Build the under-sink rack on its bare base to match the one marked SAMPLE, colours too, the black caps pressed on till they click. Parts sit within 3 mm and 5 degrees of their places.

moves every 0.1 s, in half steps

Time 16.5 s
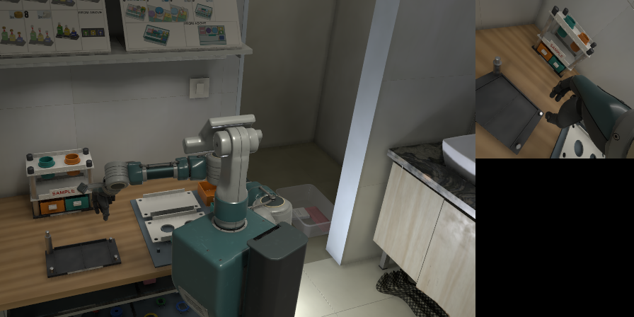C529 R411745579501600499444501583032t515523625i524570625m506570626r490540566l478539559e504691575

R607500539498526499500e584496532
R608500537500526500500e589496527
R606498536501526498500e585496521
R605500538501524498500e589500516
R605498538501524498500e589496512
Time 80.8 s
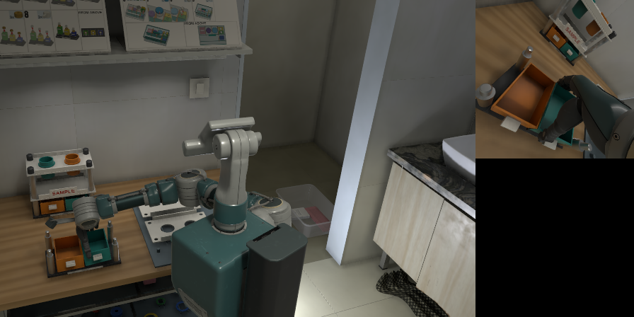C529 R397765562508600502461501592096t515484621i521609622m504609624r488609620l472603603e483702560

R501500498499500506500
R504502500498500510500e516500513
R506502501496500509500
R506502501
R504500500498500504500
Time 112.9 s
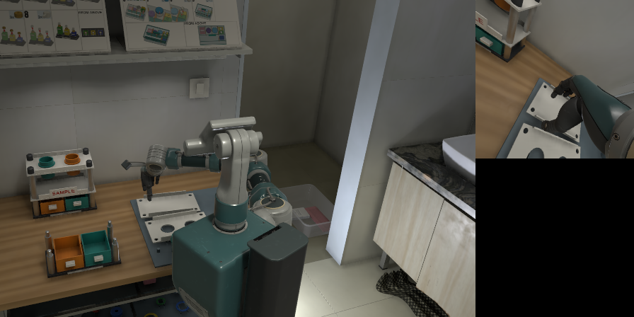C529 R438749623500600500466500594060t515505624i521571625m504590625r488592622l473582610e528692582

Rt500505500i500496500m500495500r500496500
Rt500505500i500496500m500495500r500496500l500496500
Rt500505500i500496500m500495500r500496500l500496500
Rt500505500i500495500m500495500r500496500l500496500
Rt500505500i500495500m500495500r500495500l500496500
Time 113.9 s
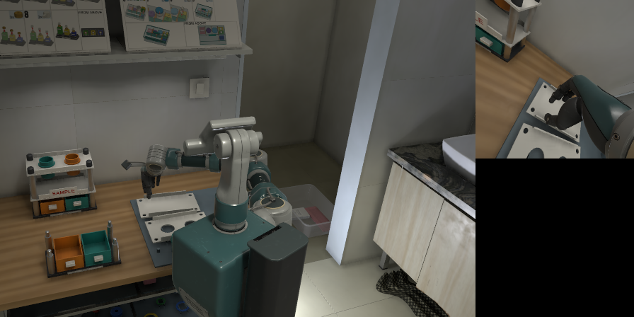C529 R438749623500600500466500594030t515520624i521556626m504574625r487578622l472569610e528692582

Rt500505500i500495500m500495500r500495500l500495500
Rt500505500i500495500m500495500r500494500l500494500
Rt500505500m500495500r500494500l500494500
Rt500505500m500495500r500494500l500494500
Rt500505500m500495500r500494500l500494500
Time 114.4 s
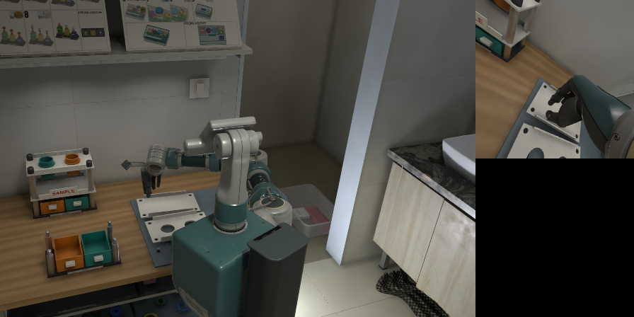C529 R438749623500600500466500594016t515527625i521551626m504566625r487569622l472560610e528692582

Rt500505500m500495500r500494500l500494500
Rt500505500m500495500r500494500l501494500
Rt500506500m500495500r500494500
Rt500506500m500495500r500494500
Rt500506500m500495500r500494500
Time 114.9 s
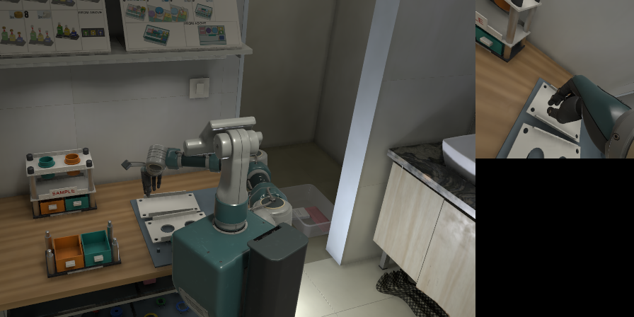C529 R438749623500600500466500594004t515536625i520551626m504558625r487559622l473553610e528692582

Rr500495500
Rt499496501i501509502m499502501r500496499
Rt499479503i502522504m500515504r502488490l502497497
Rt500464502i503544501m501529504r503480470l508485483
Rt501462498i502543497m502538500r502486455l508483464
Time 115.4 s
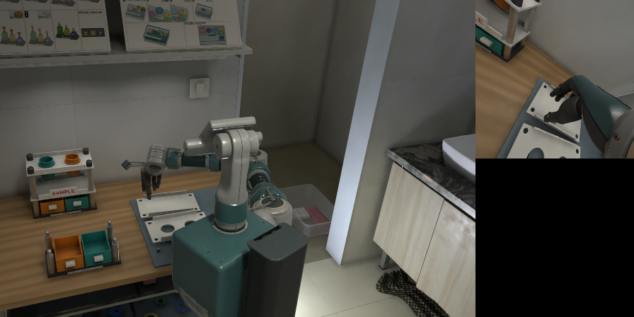C529 R438749623500600500466500594056t515511628i523585629m505578630r490538600l479541598e528692582

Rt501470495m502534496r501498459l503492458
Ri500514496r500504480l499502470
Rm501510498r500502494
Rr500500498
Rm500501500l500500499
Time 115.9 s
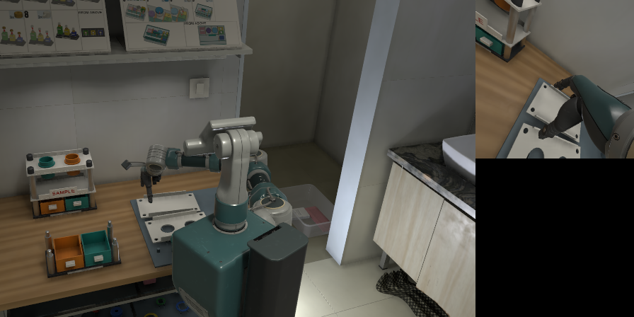C529 R438749623500600500466500594096t515488623i523603625m506606626r490539568l479539560e528692582

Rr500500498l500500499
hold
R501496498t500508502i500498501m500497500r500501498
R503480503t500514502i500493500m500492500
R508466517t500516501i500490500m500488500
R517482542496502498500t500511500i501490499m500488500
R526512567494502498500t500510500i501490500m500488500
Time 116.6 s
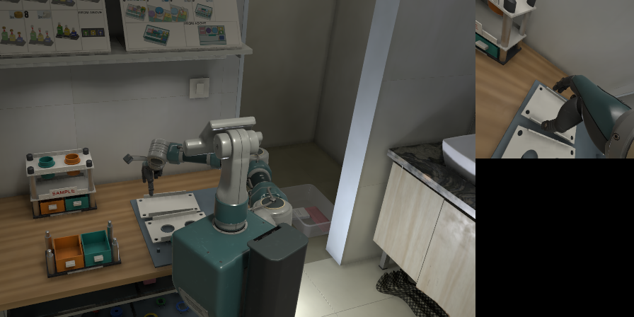C529 R439745627500600500466500594074t515504625i523592625m506594625r490540566l479539560e529691582

R529534580494502498500t500512500i500488500m500488500
R529538584494502498500t500513500i500488500m500488500
R530538582494502498500t500510500i500489500m500488500
R529540580494502498500t500509500i500488500m500488500
R526542567496502498500t500509500i500488500m500488500
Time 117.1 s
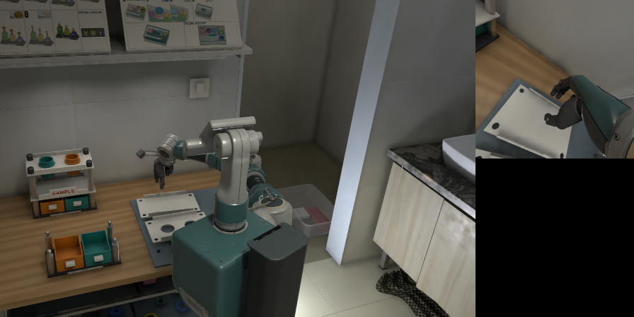C529 R447755649502600493468507594039t515520625i524574626m506575626r490540566l479539560e522696580

R519546552498502499500t500509500i500494500m500489500
R512542527t500504500i500495500m500494500
R506532507t500501499m500499499
R502516496t500507498i499494499m500497499r500500499l500500499
Rt500502500i500499500m500499500r499500500l500499500
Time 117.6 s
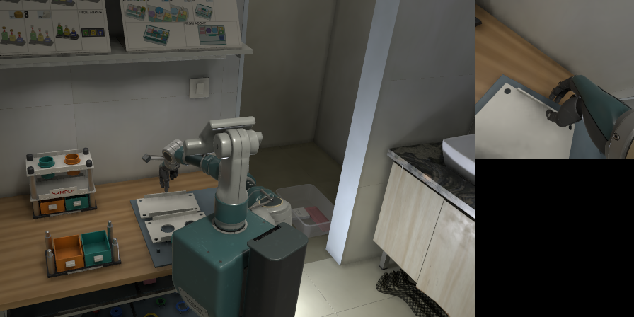C529 R450764656503600492469509595021t515529624i524564625m506565625r490540566l479539559e514700577

Rt500505499i500497499m500497499l500500499
Rt500498500i500501500m500501500r500500501l500500501
Rt500498500i500501500
Rm500501501
Rt500499501
R501498494
hold
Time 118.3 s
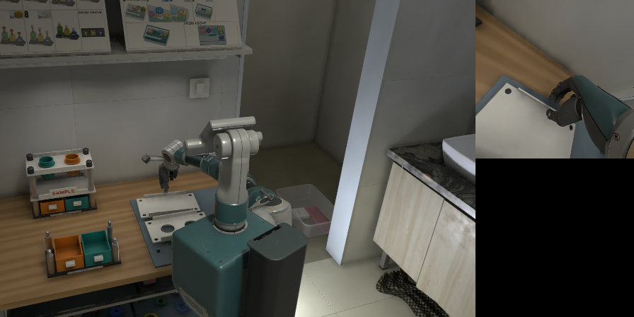C529 R449765656503600492469508595020t515529624i523564625m506564625r490540566l478539560e514700577

R502498494
hold
hold
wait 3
R501510494
R501520494
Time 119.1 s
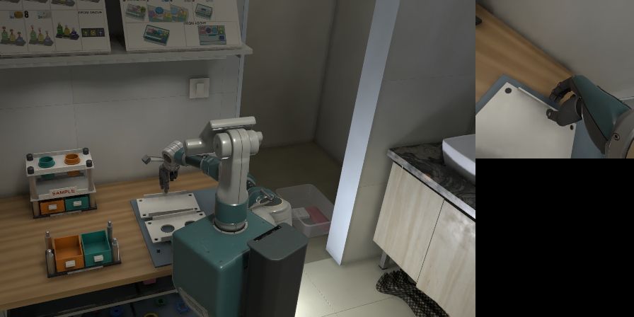C529 R450766656503600492469509595020t515530625i523564625m506564625r490540566l478539560e514701577

R501526494
R502520496500502500500
R502518496
R501516494500500500500
R501510494
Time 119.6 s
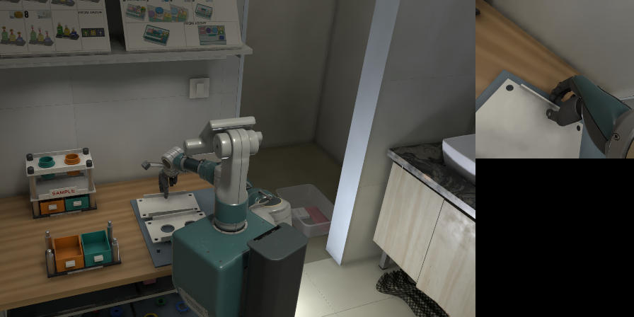C529 R449772656503600491469509595020t515530625i524564625m506564625r490540566l478539560e511704576

hold
hold
Rt500504500i500498500m500497500
Rt500506500i500496500m500495500
Ri500496500m500495500
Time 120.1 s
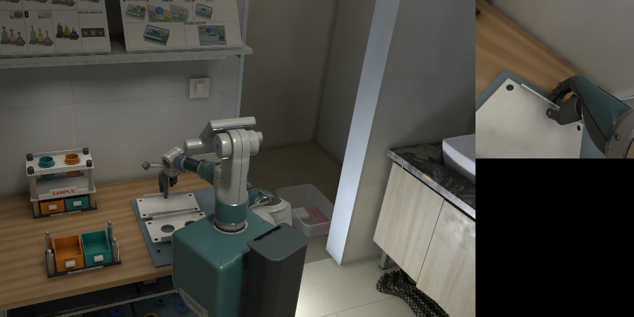C529 R449772656503600491469509595014t515532625i524561625m506561626r490540566l478539560e510704575

Rt500507499i500496500m500495499
Rt500507499i500496500m500495500
Ri500496500m500495500
Rt500505500i500495500m500495500
Rt500505500i500495500m500501500
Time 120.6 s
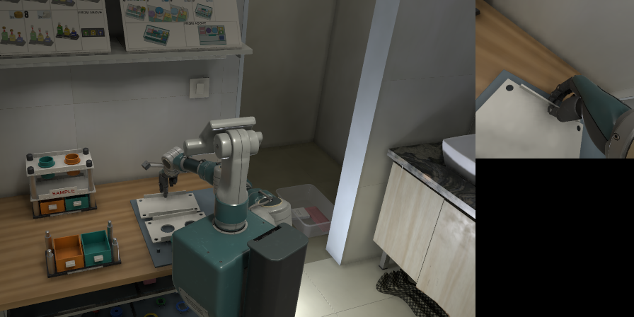C529 R449772656503600491469509595003t515538625i524556626m506555626r490540566l478539560e510704575

R502500494t500505500i500499500
Rt501508497i499496498m500495498r500500499l501500499
Rt502522490i497489495m499487494r500500497l501500497
Rt504533481i496482491m498481490
Rt505536479i496481491m498481489r500500497l501500497
Rr500500497l501500497
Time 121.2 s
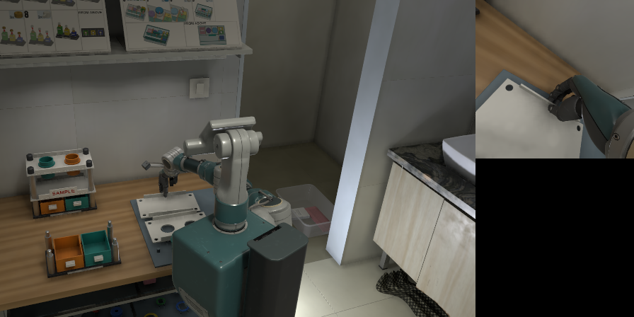C529 R449772656503600491469509595000t516541624i525554625m507554625r490540563l479539557e510704575

Rr500500497
Rt505535480r500500497l500500498
Ri498481491r500500497l500500498
hold
Ri497482491r500501498l500501498
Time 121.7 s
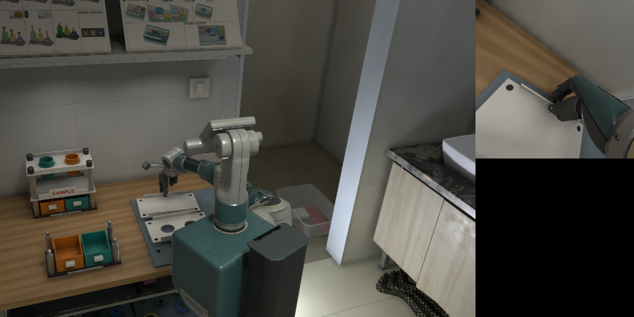C529 R450772656503600492469509595000t516541624i525554625m507554625r490540559l479539553e510704575

R501498494
R501488494498500499500
R501476494i493484493r499501499l500501499
R500466496496500498500
R502466494496500498500
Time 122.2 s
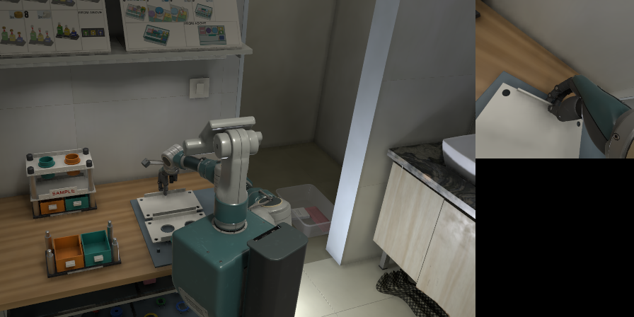C529 R450769656503599490469510595000t515539624i528551624m507554625r490541557l478541551e510702576

R501466494496500500500i492487493r500501499l500501499
R502466494496500498500
R502468494496500498500
R501472494496500498500t507537479r500501499
hold
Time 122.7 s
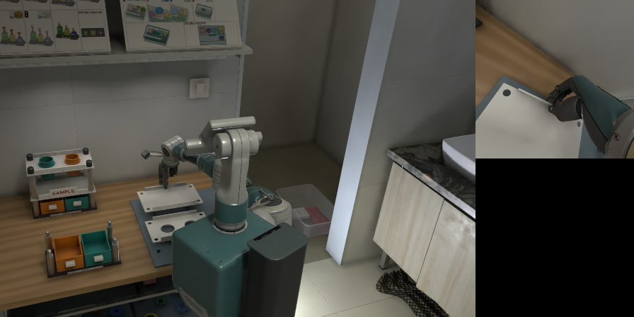C529 R449761656504599487469514594000t515540624i526551624m507554625r490542556l478542551e509699576

R501490492
hold
hold
Ri493485493
hold
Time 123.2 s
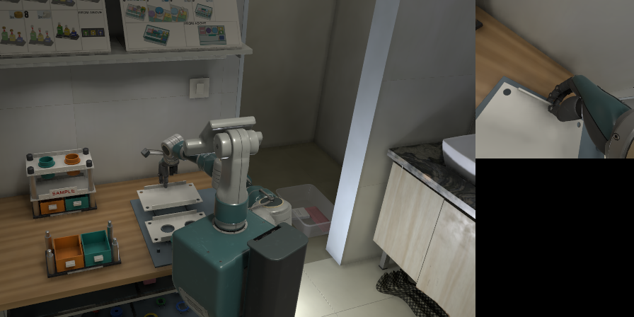C529 R449761656504599487470514594000t515539624i527551624m507554625r490543556l478542550e509698576

hold
hold
hold
hold
Rt507537479i492485492
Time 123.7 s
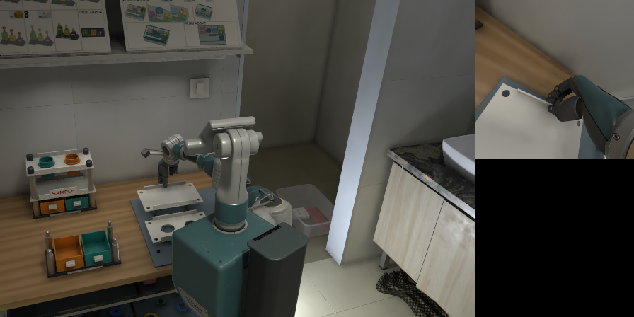C529 R449761656504599487469514594000t515539624i527551624m507554625r490543556l478542550e509698576

hold
R503496493t508538478
hold
hold
hold
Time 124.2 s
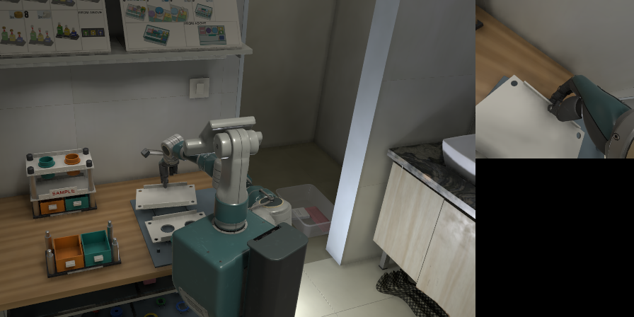C529 R449761656504599487469514594000t516540624i520553625m506552624r490543556l478542550e509698576

Rt506537479m498485491
R502486490498498499500e502490501
R503468482497496501500e525484508
R507450479497494501500t504537479i499483492e537478511
R506442475497494503500e536474513
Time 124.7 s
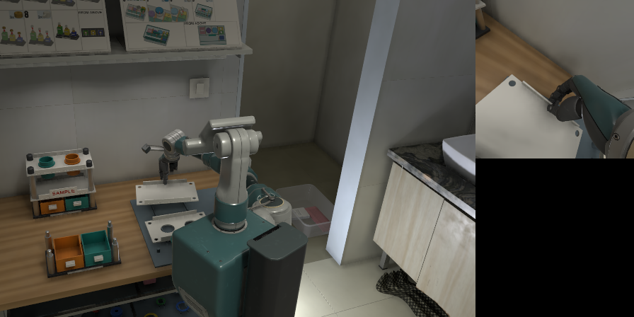C529 R450754654504599486466515593000t518539624i525552625m508552625r490543556l478542550e515695579

R500444470495492502500
R490442461495492502500i493486493m496483490
R475450450496492500500
R462462441497494501500
R449478431497496501500
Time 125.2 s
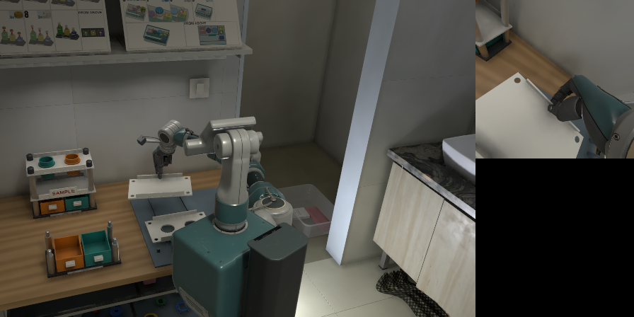C529 R444743642503599483461517590000t516540624i517554625m505551624r490543556l478542550e522690581

R442490427497498501500i502482492
R435496427497498501500
R435498427497496501500t503537479
R437498428e458496491
R437498428498498499500i497484493e458496486
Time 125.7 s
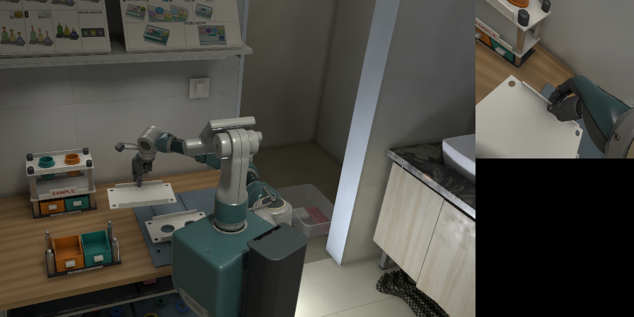C529 R428743625503598482459518589000t518539624i523553625m506552624r490543556l478542550e515690579

R435496427498498499500e452494484
R435498427497496501500t501537479i495485493m499485491
R437496428i493488494
R437498428497498501500
R435498427498498499500i496485492
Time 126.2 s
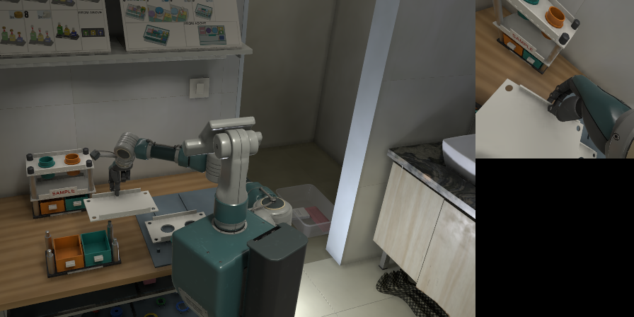C529 R411742607503598481457519588000t516539624i525552625m506553625r490543556l478542550e504690575

R435498427498498499500
R437498428498498499500i493487494
R439498428497496501500i493490495m498483490e445498466
R443500435t503538478i494488494e446496464
R450500444i496485493e452496464
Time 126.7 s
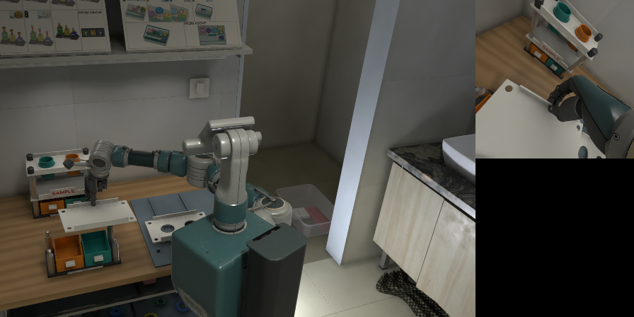C529 R395743589503598479454520587000t515539624i525552624m508553625r490543556l478542550e490689567

R465508459
R482516475
R494518489t505537479i501484492
hold
hold
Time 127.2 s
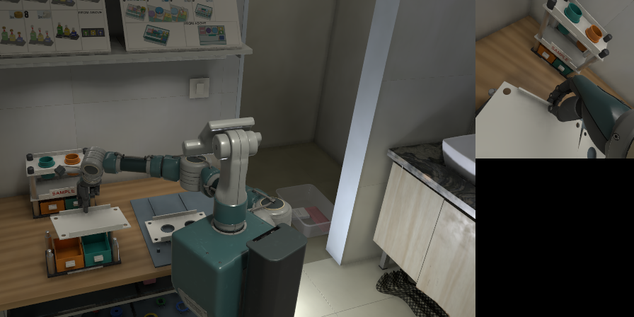C529 R391746585503598479455520587000t515539624i526550624m508553625r490543556l478542550e485691563

R502496496500498500500t504537479i495488495
Ri494491496m496482489
hold
Rt506537479i497487494
hold
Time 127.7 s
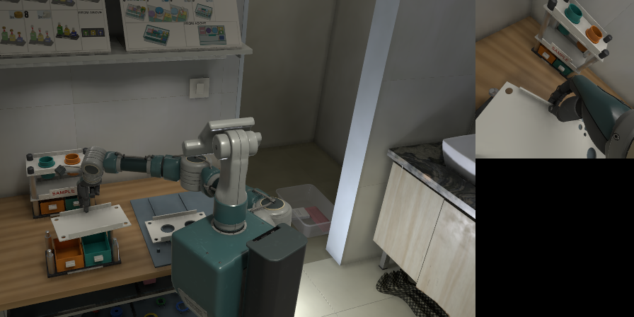C529 R391746585503598479454520586000t514540624i523552625m507553625r490543556l478542550e485691564

hold
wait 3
R500498500
hold
hold
hold
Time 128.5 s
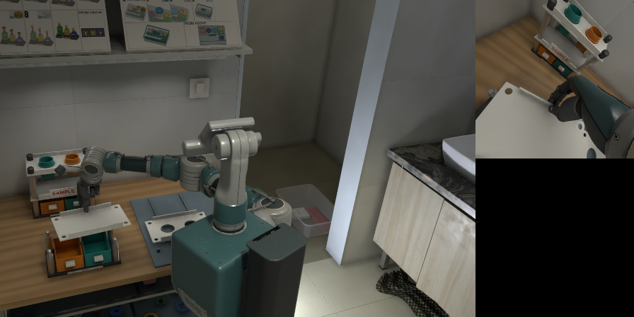C529 R391746586503598479454520586000t514540624i523552625m507553625r490543556l478542550e485691563

R498500490500504500500
R496502483501506498500
R494504478501508498500
R495502481501508498500
R495502481501508498500
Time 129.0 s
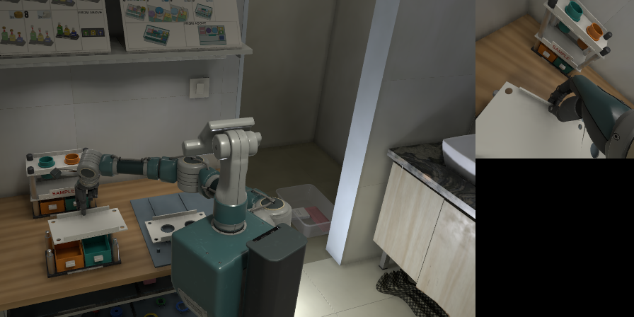C529 R390747582503598480459519589000t514540624i523552625m507553625r490543556l478542550e483691562

R495502481501508498500e485494485
R493502480499508497500
R493502480501508498500
R496504479501506498500
R495502481500506500500t507538479
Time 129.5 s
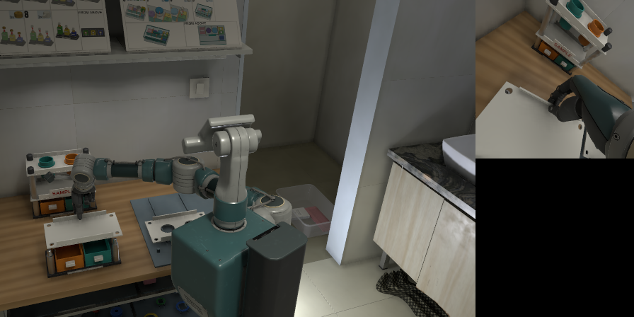C529 R388748578503598480465519592000t514540624i523552625m507553625r490543556l478542550e480690559

R497504486498506499500
R498508488
R499506493501502498500
hold
hold
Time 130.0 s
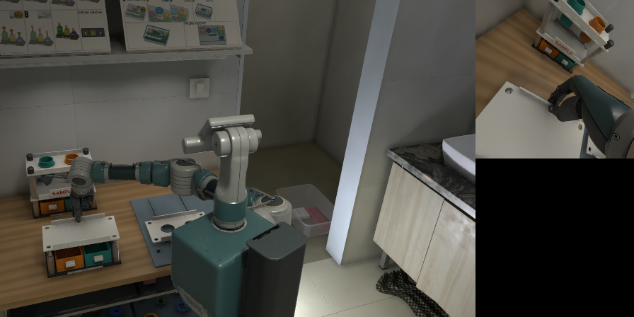C529 R387750576503598481468519593000t514540624i523552625m507553625r490543556l478542550e478691557

hold
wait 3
R502498496500498500500
R501498494
R501500494498498499500
R501502494
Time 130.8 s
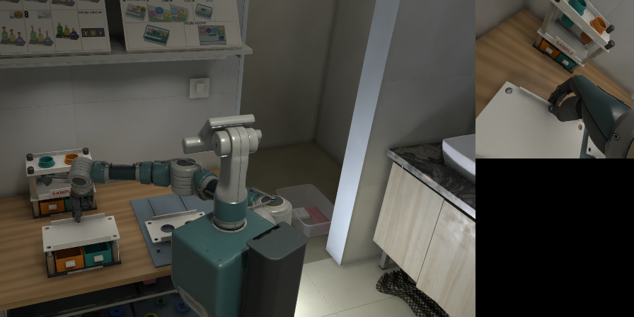C529 R387750576503598480466520592000t514540624i523552625m507553625r490543556l478542550e478691557

R502504496
R502504496
R501506498
R501506498
R502508496502500501500
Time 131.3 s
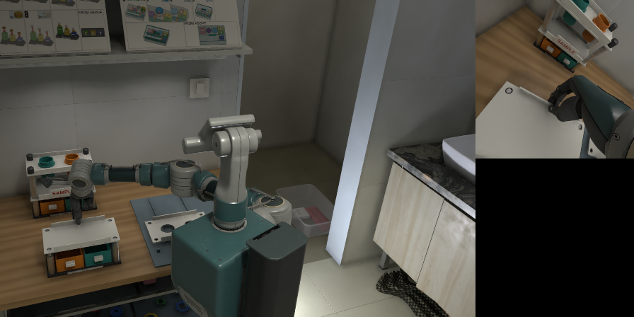C529 R387752576503598480466520592000t514540624i523552625m507553625r490543556l478542550e478692557

R502510496
R502510496504500502500
R502510496506500502500
R502508496509500504500t508538478i497487494m498482489
R502508496511500505500
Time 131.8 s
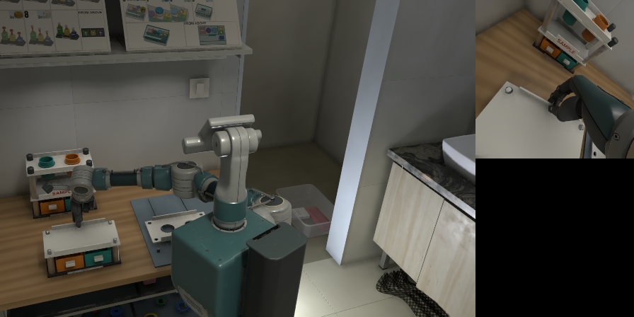C529 R387755576501599486466514593000t514540624i523553625m506553624r490543556l478542550e479694558

R502504494511500505500
R502502494509500504500
R502500496506500502500
hold
hold
hold
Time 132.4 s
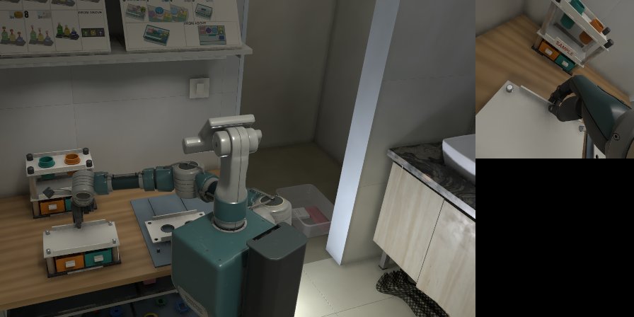C529 R388756576498600491465508593000t514540624i522553625m506553624r490543556l478542550e481695559

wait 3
R502498496502500501500t503520492i499493497m500491496
Rt500501500i500499500m500499500
Rt500499500i500501500m500501500
Rt500499500i500502500m499501500
Rt500499499i500502499m500502499
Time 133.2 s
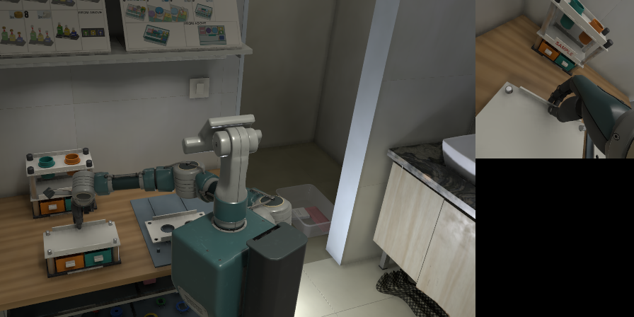C529 R388756576498600492465507594003t514537625i523555625m506555625r490543556l478542550e481695559

Rt500499500i500503500m500502500
Rt501492500i500509501m500509500r500499504l500499503
Rt501487500i500514501m500514500r500499503
Ri501511500r500498506l501498506
Rt500493500r500499504l500499503
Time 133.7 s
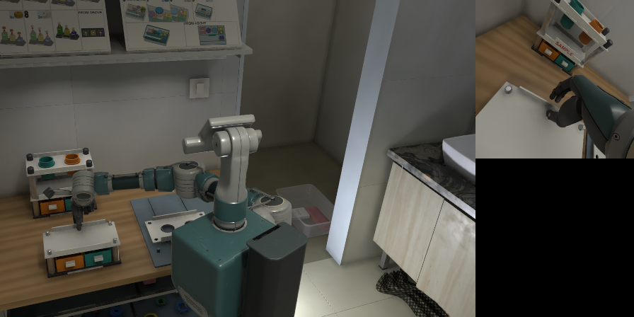C529 R388756576498600492465507594027t515526624i523568625m506568625r490541560l478540554e481695559

Ri501502500
Rr500500502l500500502
R501486498i500501500r500500502
R501460498r500500502
R517442512500502500500r500500502l501500502e513468516
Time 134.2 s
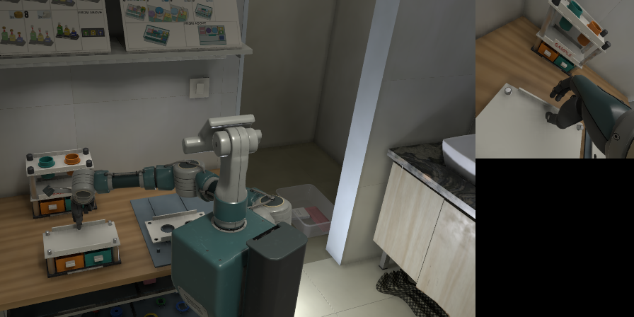C529 R388752576498600492465507594032t515523624i524570625m506570625r490541564l478540558e481693560

R544446534501506498500r500500502e538466534
R568460555501508498500
R580478567501510498500l500499501
R585490571500512500500
R587494572503512499500e575492543
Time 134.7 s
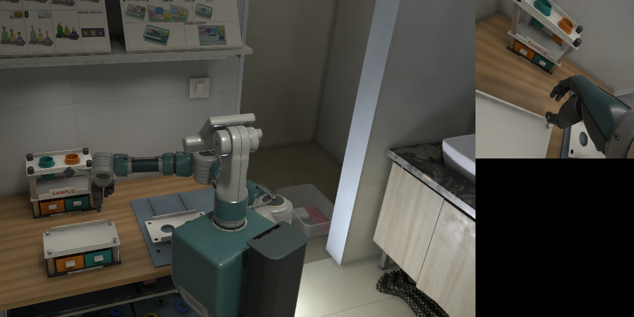C529 R404744590498600492472507596032t515523624i524570625m506570625r490541566l479539560e496688571

R587494572503512499500
R585492571503510499500
R585492571501510498500
R586494569501510498500e569496523
R586492569501512498500e568494518
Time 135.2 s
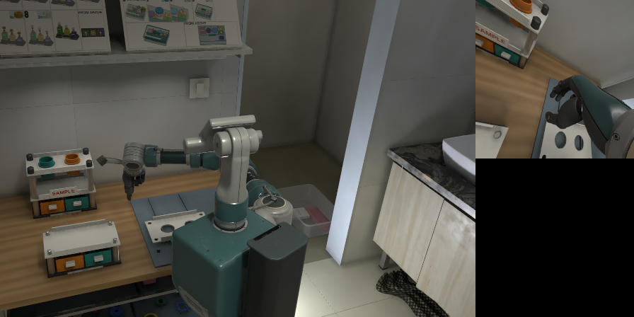C529 R426742609498600494482505598032t515523624i524570625m506570625r490541566l479539560e515687579

R585492571503512499500e565496515
R587494572503512499500e560498512
R587494572503512499500e561500509
R585492571503510499500e556498506
R585492571501510498500e550496504
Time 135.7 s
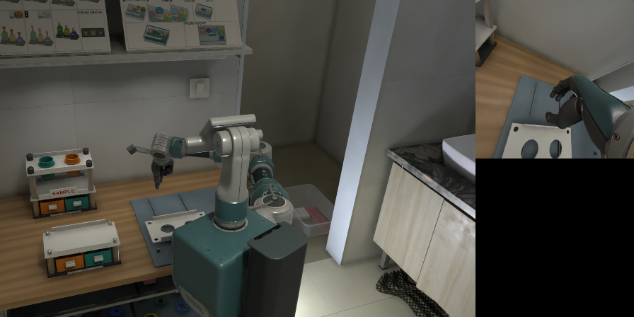C529 R449741628498600496492504600032t515523624i524570625m506570625r490541566l479539560e532685582

R585492571501512498500e552496500
R586492569503512499500e548498501
R586492569503512499500
R587490572503512499500
R585492571503510499500
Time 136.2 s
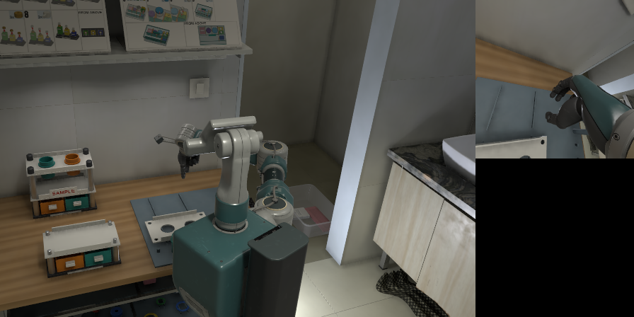C529 R471739647499600497503503600032t515523624i524570625m506570625r490541566l479539560e544685582

R585494571503510499500
R585494571503512499500e519496497
R588492570503512499500
R586490569503512499500
R586494569503512499500
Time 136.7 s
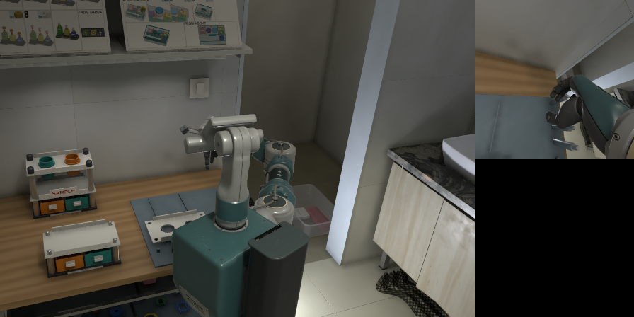C529 R493738666500600498512502599032t515523624i524570625m506570625r490541566l479539560e549685582

R580498567503510499500
R575506560503510499500
R556514543
R528526521503504499500
R509524504
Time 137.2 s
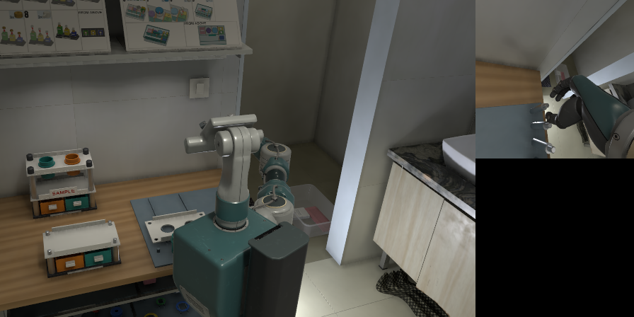C529 R510741680500600499519501598032t515523624i524570625m506570625r490541566l479539560e545687582

hold
R500500496502500501500
hold
hold
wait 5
R499496493
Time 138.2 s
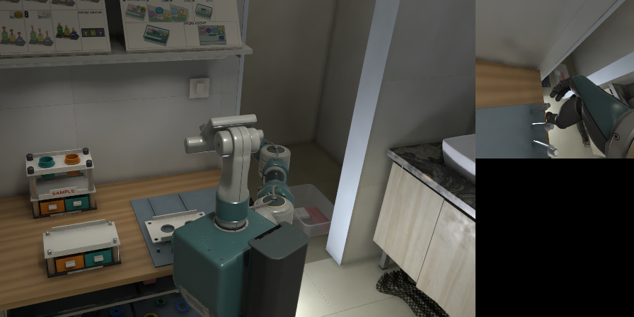C529 R510743681500600500519500598032t515523624i524570625m506570625r490541566l479539560e545688582

hold
hold
hold
R502514496
R500530496
R500540496
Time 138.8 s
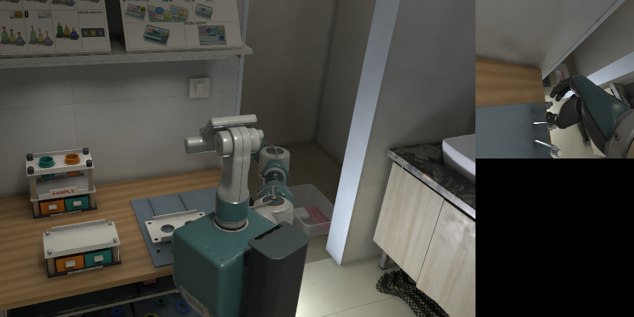C529 R509747680500600500519500598032t515523624i524570625m506570625r490541566l479539560e545689582

R500540496
R500538496e480514500
R500534496
R500518496
hold
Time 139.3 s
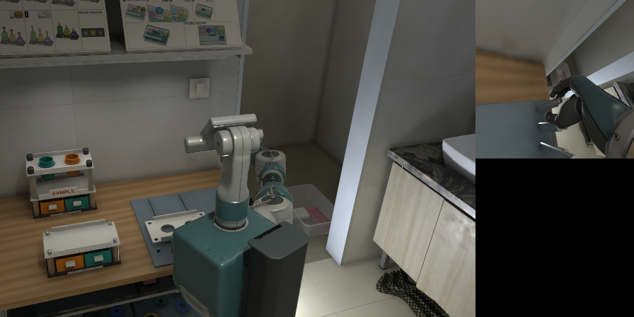C529 R509755680500600500519500598032t515523624i524570625m506570625r490541566l479539560e543692582

R501498494
hold
hold
Rt500503500i500498500m501498500
Rt500505500i500496500m501496500
Rt500505500i500496500
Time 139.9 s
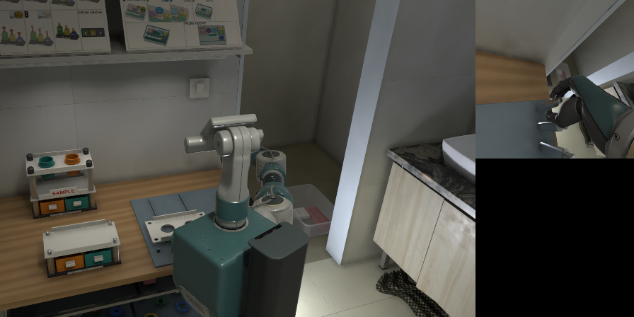C529 R509755680500600500519500598026t515527624i524568625m507567625r490541566l479539560e543693582

Rt500505500i500495500m500496500
Rt500504500i500495500m500496500
Rt500504500i500495500m500496500
Rt500504500i500495500m500496500
Rt500504500i500495500m500496500
